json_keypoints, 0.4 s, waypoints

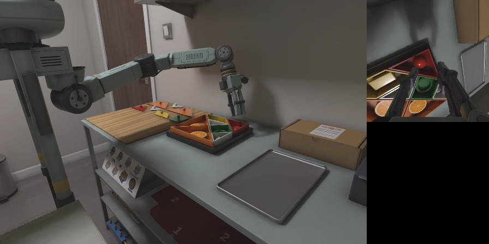R 757 -348 102, -12 -35 -93, -34 -87 37, 45. Base. Camera 29 -857 369, 61 72 -33, 75 -66 -6
{"arm": {"points": [771.7, -306.4, 213.2, 768.1, -320.1, 89.8, 746.1, -376.0, 113.5]}, "base": [0.0, 0.0, 0.000]}

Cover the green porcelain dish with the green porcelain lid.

{"arm": {"points": [741.5, -177.3, 219.4, 742.7, -175.6, 96.3, 723.6, -225.4, 107.5]}, "base": [0.0, 0.0, 0.001]}
